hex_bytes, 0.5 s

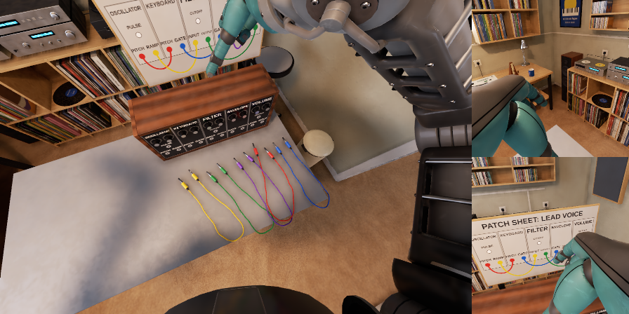R -30 180 285, -58 81 13, 14 -6 99, 72, tips 15 -12 123, 15 105 124, 6 44 79, -10 40 71. L -547 171 35, -9 84 53, 99 14 -5, 71, tips 15 12 123, 15 -105 124, 7 -43 75, -10 -40 66. Base. Head -5 68. Camera 1516, 0 93 37, 100 0 0

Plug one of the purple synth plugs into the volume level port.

70B84B7B085B81B8AF7E58038C28117F67127D27FC7F57D07F78047EE8598048C26AE8967BE7ED80273F8117F68EE7D2800800800800800800800800800800800
